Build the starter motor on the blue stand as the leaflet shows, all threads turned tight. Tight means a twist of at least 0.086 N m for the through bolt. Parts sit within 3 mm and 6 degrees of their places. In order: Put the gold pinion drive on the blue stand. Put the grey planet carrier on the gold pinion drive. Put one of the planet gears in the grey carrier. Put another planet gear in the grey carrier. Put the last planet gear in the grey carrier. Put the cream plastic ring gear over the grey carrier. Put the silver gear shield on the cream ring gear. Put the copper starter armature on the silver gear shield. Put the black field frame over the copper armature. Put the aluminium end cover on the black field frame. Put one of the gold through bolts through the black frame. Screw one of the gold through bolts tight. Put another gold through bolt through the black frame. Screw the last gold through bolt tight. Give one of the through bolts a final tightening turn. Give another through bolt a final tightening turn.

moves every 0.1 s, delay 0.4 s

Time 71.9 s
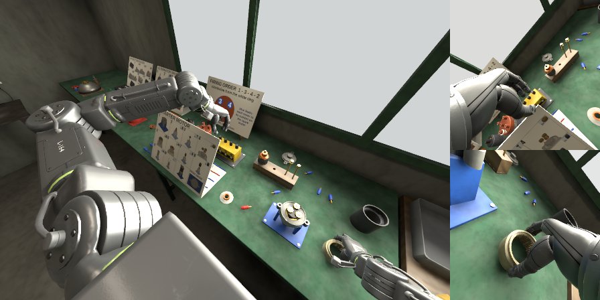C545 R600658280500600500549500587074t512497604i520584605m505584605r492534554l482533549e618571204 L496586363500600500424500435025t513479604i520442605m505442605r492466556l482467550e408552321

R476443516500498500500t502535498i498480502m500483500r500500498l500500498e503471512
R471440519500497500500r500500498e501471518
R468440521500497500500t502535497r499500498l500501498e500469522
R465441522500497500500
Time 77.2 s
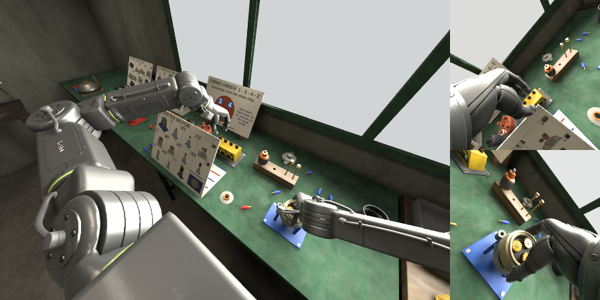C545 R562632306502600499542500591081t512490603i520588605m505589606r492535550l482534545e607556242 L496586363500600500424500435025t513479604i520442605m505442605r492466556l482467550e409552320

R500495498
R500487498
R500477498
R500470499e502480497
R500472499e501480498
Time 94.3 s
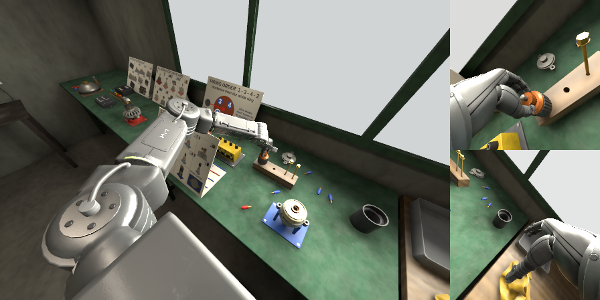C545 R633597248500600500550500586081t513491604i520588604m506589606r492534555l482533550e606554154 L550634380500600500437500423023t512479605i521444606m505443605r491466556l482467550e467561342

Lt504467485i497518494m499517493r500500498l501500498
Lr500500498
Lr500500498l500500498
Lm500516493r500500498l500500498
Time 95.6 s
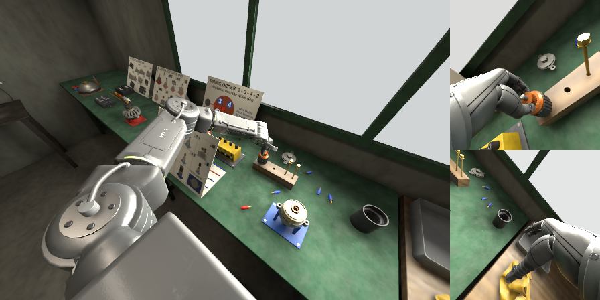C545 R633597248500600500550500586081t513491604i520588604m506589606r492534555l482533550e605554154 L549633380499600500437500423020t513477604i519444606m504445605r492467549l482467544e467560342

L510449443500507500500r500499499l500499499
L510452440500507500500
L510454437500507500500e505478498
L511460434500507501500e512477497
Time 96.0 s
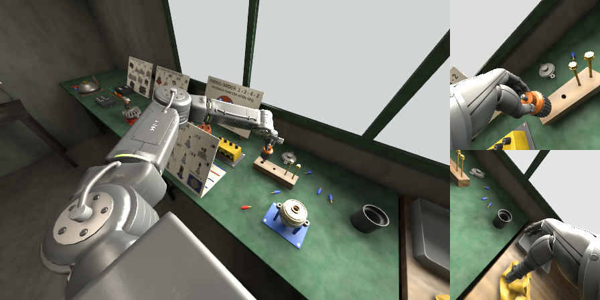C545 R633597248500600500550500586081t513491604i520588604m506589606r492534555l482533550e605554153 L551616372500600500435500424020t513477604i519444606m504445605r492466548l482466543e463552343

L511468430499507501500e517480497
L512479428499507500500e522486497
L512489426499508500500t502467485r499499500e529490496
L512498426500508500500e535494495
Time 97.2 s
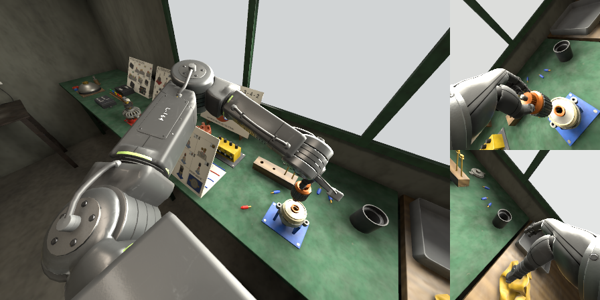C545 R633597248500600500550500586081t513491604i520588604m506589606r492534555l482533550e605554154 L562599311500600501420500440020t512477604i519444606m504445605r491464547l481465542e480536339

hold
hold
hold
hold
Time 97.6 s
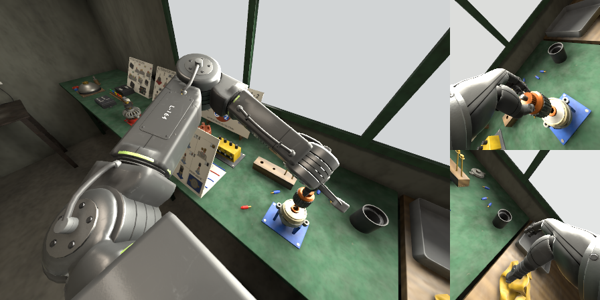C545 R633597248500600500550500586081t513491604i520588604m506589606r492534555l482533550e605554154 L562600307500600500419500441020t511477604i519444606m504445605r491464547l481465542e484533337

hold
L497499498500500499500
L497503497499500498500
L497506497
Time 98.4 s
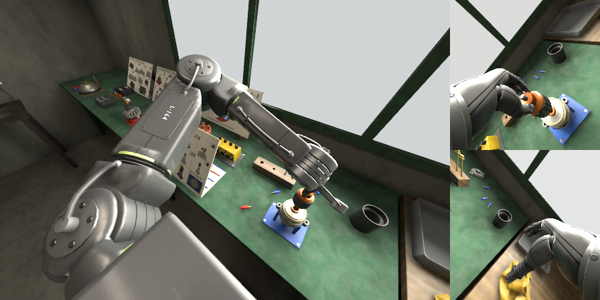C545 R633597248500600500550500586081t513491604i520588604m506589606r492534555l482533550e605554154 L562601306501600499419501441020t511477604i519444606m504445605r491464547l481465542e484534337

L498513500e503509501
L498508499t502468485i499518493e503506500
Le502504500
hold
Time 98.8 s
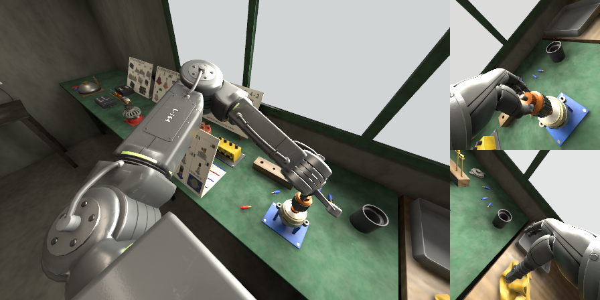C545 R633597248500600500550500586081t513491604i520588604m506589606r492534555l482533550e605554154 L562605306502600499419501441020t511477604i519444606m504445605r491464547l481465542e485536337

hold
hold
Lt505468486i497515495m501517492
hold
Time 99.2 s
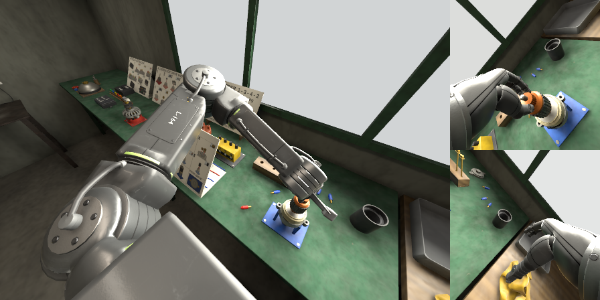C545 R633597248500600500550500586081t513491604i520588604m506589606r492534555l482533550e605554154 L562609306502600499419501441020t510477604i520445605m504444605r491464547l481465542e486539338

hold
L498500500t504473490i498513496m499514494
Lt501489497i499505498m499506498
Lt500501500i500499500m500499500
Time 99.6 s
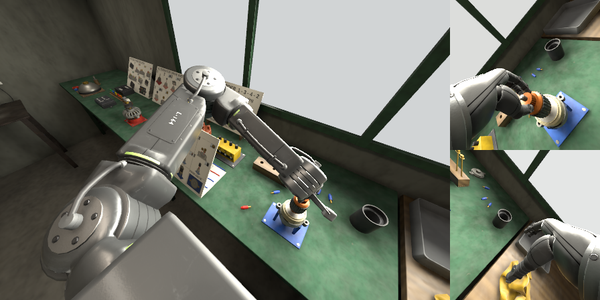C545 R633597248500600500550500586081t513491604i520588604m506589606r492534555l482533550e605554154 L562609306502600499419501441020t509477604i521446605m505444605r491464547l481465542e486539338

Lt500501500
Lt500501500i500498500m501498500
Lt500501500i500498500m500498500
Lt500505500i500495500m500495500r500500501l500500501
Lt502508500i499492500m500493500r500502503l500501503
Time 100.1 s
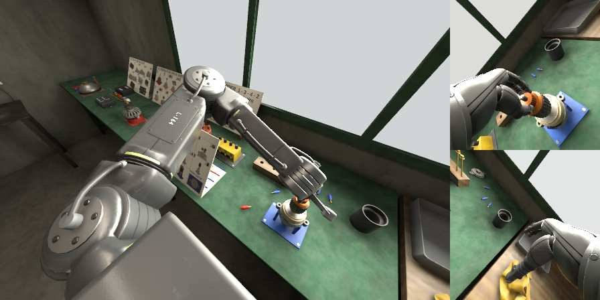C545 R633597248500600500550500586081t513491604i520588604m506589606r492534555l482533550e606554154 L562609306502600499419501441022t510478604i521445605m504443605r491464547l481465542e486539338

Lt502506500i499495500m500495500r500502505l501503503
Lt502502500i499497500m500499500r500501503l500501503
L499498500r500500502l501502503
L499490500t501499500r500500502
L499480500l501501502e496486498
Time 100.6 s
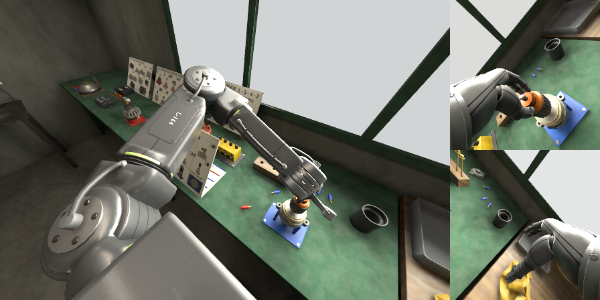C545 R633597248500600500550500586081t513491604i520588604m506589606r492534555l482533550e606554154 L562609306502600499419501441032t510483604i521439605m505438606r491465548l481465543e486539338

L498469500r500500502e493478497
L498463500r500500502l500500501
L498470499l500500501
Lr500500502
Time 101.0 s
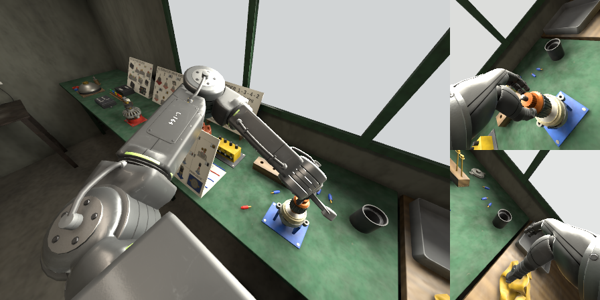C545 R633597248500600500550500586081t513491604i520588604m506589606r492534555l482533550e606554154 L562609306502600499419501441037t512485604i520436605m505436605r491466552l482468547e486539338

hold
L499498500l501499501
hold
L499499500
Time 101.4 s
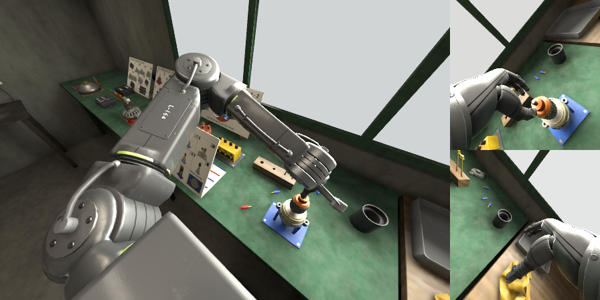C545 R633597248500600500550500586081t513491604i520588604m506589606r492534555l482533550e606554154 L562598307502600499419501441036t512485604i520436605m505436605r491466554l482468549e483532337

R499502504t500499500i500501500m500501500 L495499503
R501508515 L486497510
R503517528 L474496521500499500500
R505525543500499500500 L462494532e449500509
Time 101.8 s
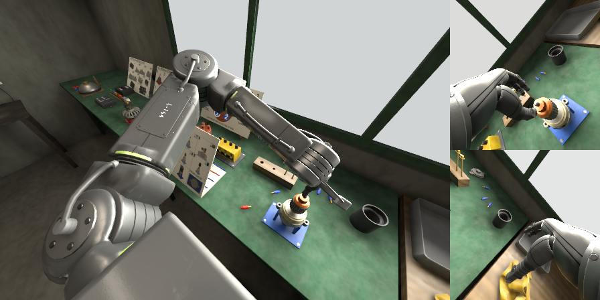C545 R633597248500600500550500586081t513491604i520588604m506589606r492534555l482533550e606554154 L562597306502600499419501441036t512485604i520436605m505436605r491466556l482468549e483531337

R506531553 L453493539500498500500e437501508
R507534558 L449491542e429502504
R508536559 L447491543500498501500
R508537559 L447490543
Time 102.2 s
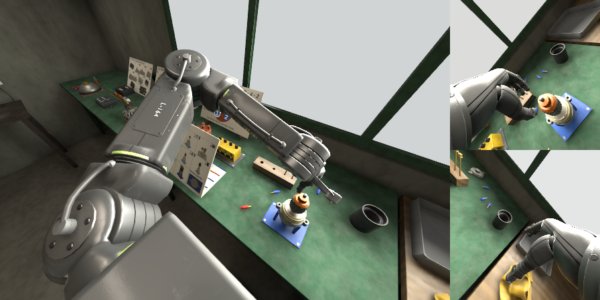C545 R634601254500600500550500586081t513490603i520589604m506590606r492534555l482533550e608552158 L557596310502600499419501441036t512485604i520436605m505436605r491466556l483467550e479531339

R508537560e513503574 L446491543501498501500
R508536561e508508575 L447490544
R508536561501499499500e502511574 L446491544501498501500
R508535560 L447491544
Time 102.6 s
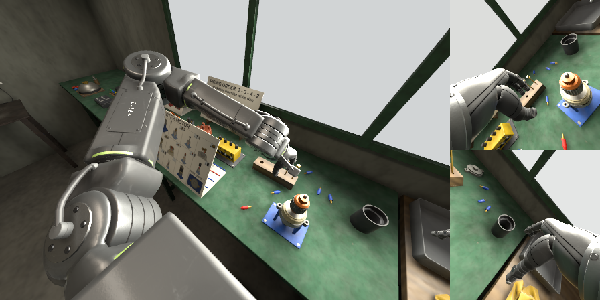C545 R637612271499600499549501587081t513490603i520589604m506590606r492534555l482533550e616547176 L542594323502600499420501440036t512485604i520436605m505436605r491466556l483467550e457532340

R508533554 L447491543500498501500
R506526545 L447491543
R504519532 L447491543500498501500
L448491542
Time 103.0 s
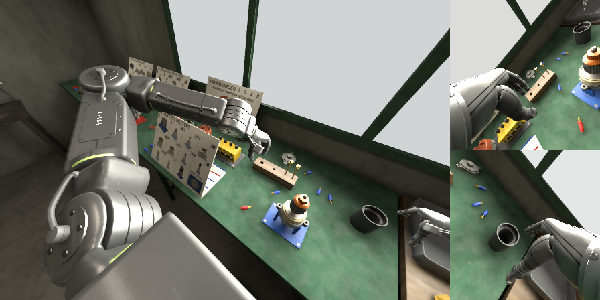C545 R640624291499600499549501587081t513490603i520589604m506590606r492534555l482533550e620549199 L525591338502600500421501438036t512485604i520436605m505436605r491466556l483467550e434538336

R502504507 L453491538501498501500
L461493531
R501500500 L472495521
L485497512
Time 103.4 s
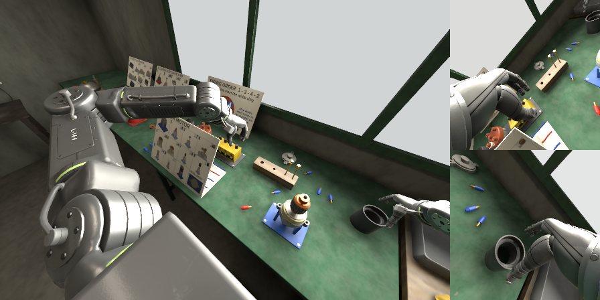C545 R642632305499600499548501587081t513490603i520589604m506590606r492534555l482533550e618554217 L508588352501600499422501437036t512485604i520436605m505436605r491466556l483467550e416546327

hold
hold
L500499499
hold
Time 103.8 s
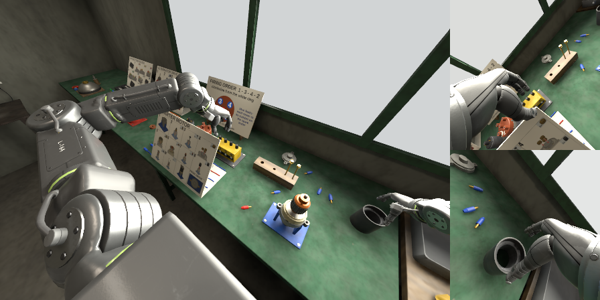C545 R643633306500600500549500587081t513490603i520589604m506590606r492534555l482533550e617556220 L496586362501600500423501436036t512485604i520436605m505436605r491466556l483467550e409552321

hold
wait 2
R500499498 L501499498
hold
hold
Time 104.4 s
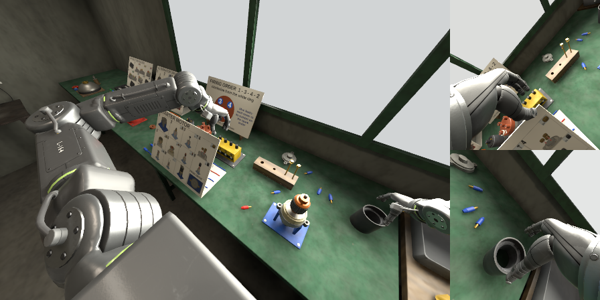C545 R643633306500600500549500587081t513490603i520589604m506590606r492534555l482533550e617556220 L495586363500600500423500436036t512485604i520436605m505436605r491466556l483467550e408552320

L500499498
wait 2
R498507498
R497514498
R497523498
R498528499
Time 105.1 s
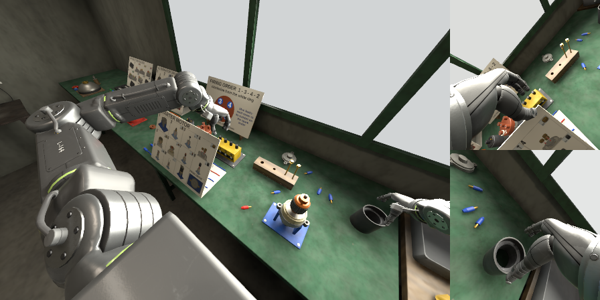C545 R643633306500600500549500587081t513490603i520589604m506590606r492534555l482533550e617556220 L496586363500600500423500436036t512485604i520436605m505436605r491466556l483467550e408552320

R498526499
R499522499
R499513499
R500507498
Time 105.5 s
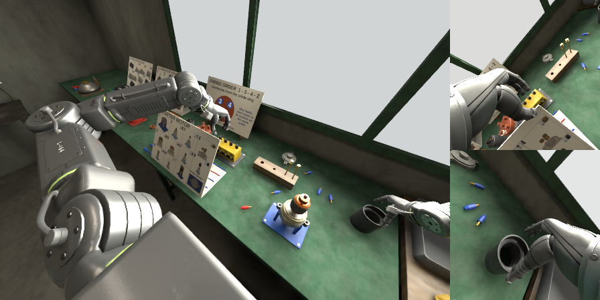C545 R642638306500600500549500587081t513490603i520589604m506590606r492534555l482533550e617558220 L496586363500600500423500436036t512485604i520436605m505436605r491466556l483467550e408552320

hold
hold
Ri499499500
hold
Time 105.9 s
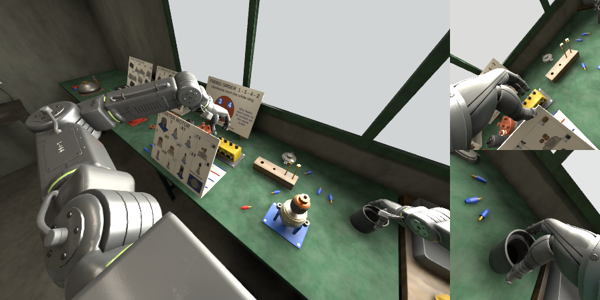C545 R642644306500600500549500587081t513490603i520589604m506590606r492534555l482533550e616563222 L496586363500600500423500436036t512485604i520436605m505436605r491466556l483467550e408552320

hold
hold
R499499499t500507501i500496501m500494499
Rt500512501m500489499
Rt500505501m500489499
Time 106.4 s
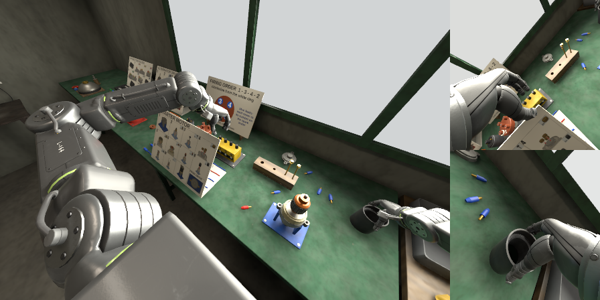C545 R642645306500600500549500587081t513490603i520590604m506590606r492534555l482533550e616563222 L496586363500600500423500436036t512485604i520436605m505436605r491466556l483467550e408552320

Rt500510504i500493502m500499501
Rr500500499l500500499
Rt501510504r500500498l500500498
Rm500498500
hold
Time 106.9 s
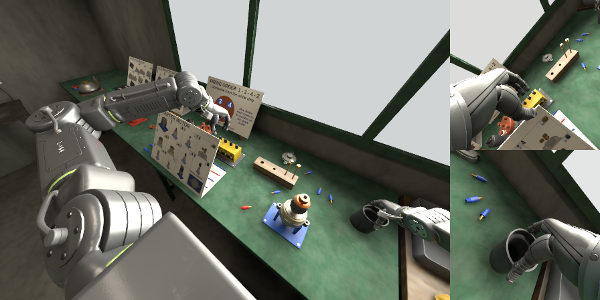C545 R642645306500600500549500587081t512490602i520588604m506585605r492534555l482533550e616563222 L496586363500600500423501436036t512485604i520436605m505436605r491466556l483467550e408552320

hold
hold
R498487499t500508502i499493502m500497501r500501499l500501499e501489499
R495474499t500510502i499492502m500496501
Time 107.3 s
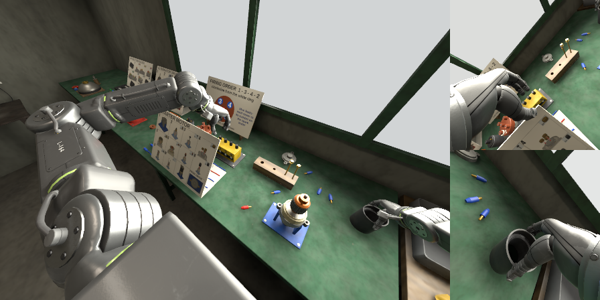C545 R642645306500600500549500587080t513493604i520586605m505585605r492534553l482533548e616563222 L496586363500600500423500436036t512485604i520436605m505436605r491466556l483467550e408552320

R486457499t500512502i499490501m500493500
R476446498500499500500t500511502i500491501m500492500r500500499
R467439498t500508501i500495500m500496500l500500499e505465484
R463437499500498500500t500508500i500495500m500497500e503465486
R462439499t500493498i501501499r500499504l500499503e501466487
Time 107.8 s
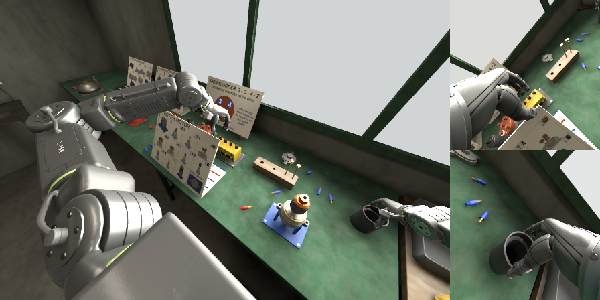C545 R641641306500600500549500587074t513497605i519583606m505585606r492535553l482534547e616561222 L496586363500600500423500436036t512485604i520436605m505436605r491466556l483467550e408552320

R472455499e500477492
Rt500492498e499485498
Rt500498499
R498497499i500499500m500498500
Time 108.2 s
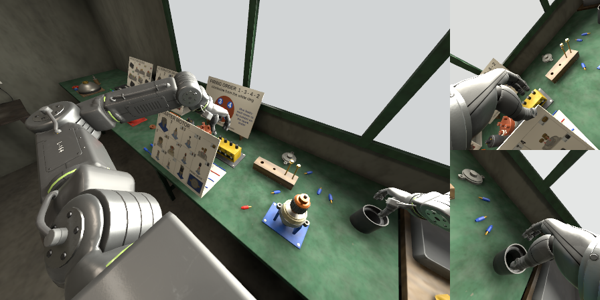C545 R632622306501600501548499588054t513509607i519574606m505577606r492534552l482534547e618550216 L496586363500600500423500436036t512485604i520436605m505436605r491466556l483467550e408552320

Rt500517500i499490500m500491499r500500498l500500499
Rt500501500i499500500m500501500r499500500l501500500
R500500499t500497500i500503500
R506507499t500486499i500512500m500512500r500500501
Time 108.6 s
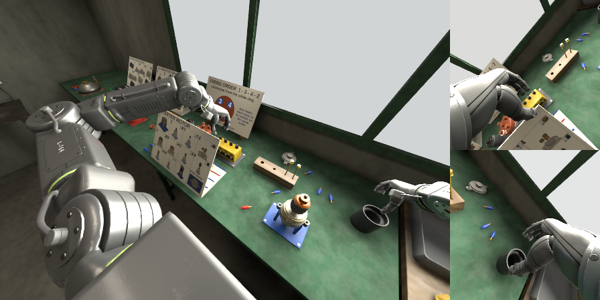C545 R626613306500600500547500588063t513501605i520577605m505577606r492533556l482533550e618544214 L496586363500600500423500436036t512485604i520436605m505436605r491466556l483467550e408552320

R515518499t500485498i500514499m500514500
R527533499500501500500t500488498m500512500
R536544499i500506499
R537546499500502500500
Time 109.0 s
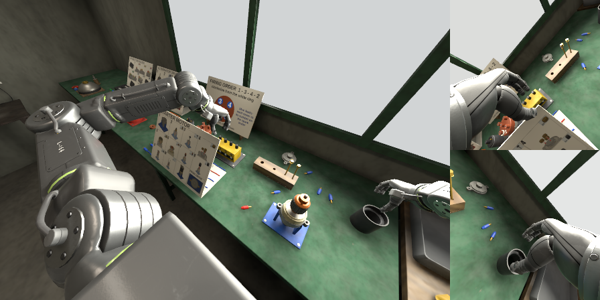C545 R626613306500600500547500588057t513505605i519575606m505575606r491533555l482533550e618543214 L496586363500600500423500436036t512485604i520436605m505436605r491466556l483467550e408552320

R532541499e496523515
R522528499
hold
R505506499
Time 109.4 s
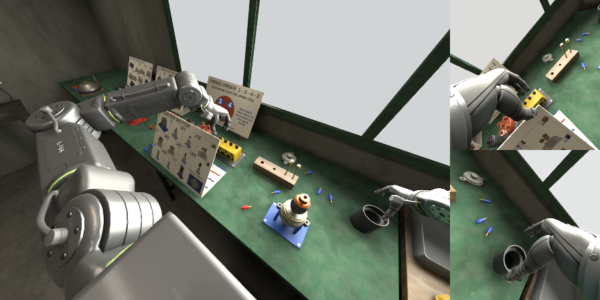C545 R634624306499600500548501588081t513490603i520589604m505589606r492533556l483533550e618548216 L496586363500600500423500436036t512485604i520436605m505436605r491466556l483467550e408552320

hold
hold
hold
hold
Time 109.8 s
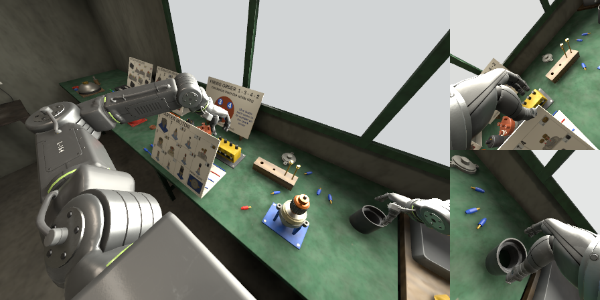C545 R641634306499600500549501587081t513490603i520588605m505590606r492533556l483533550e617556220 L496587363500600500423501436036t512485604i520436605m505436605r491466556l483467550e408552320

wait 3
R500506498
R500514498
R500523498
R500528498
R500526498
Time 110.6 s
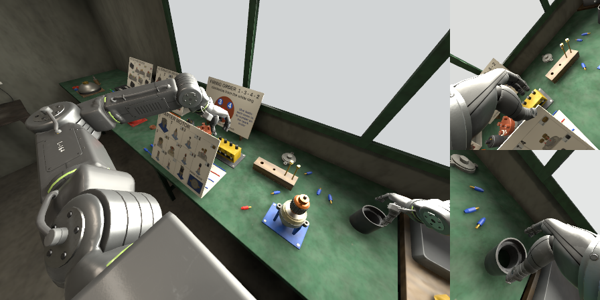C545 R642634306500600500549500587081t513490603i520588605m505590606r492533556l483533550e617556220 L496587363500600500423500436036t512485604i520436605m505436605r491466556l483467550e408552320

R500521498
R500513498
hold
hold
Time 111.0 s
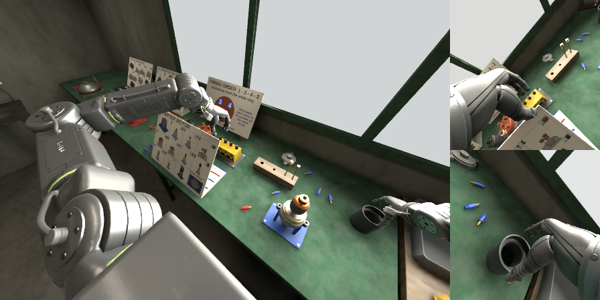C545 R642640306500600500549500587081t513490603i520588605m505590606r492533556l483533550e616560221 L496587363500600500423500436036t512485604i520436605m505436605r491466556l483467550e408552320

R499501499
hold
hold
hold
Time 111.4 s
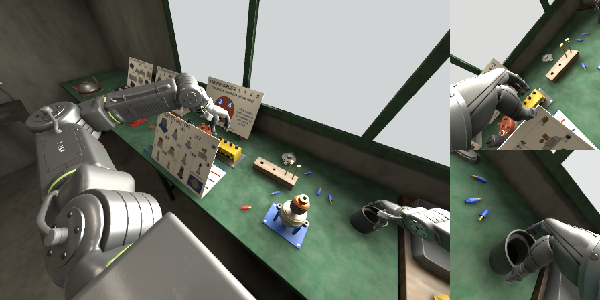C545 R642645306500600500549500587081t513490603i520589604m505590606r492533556l483533550e616563223 L496587363500600500423500436036t512485604i520436605m505436605r491466556l483467550e408552320

Rt500508501m500497499
Rt500510501m500492499
Rt500509501m500489500
Rt500509502i500495502m500498501
Rt500525501i500486503m500491501r500500498l500500498
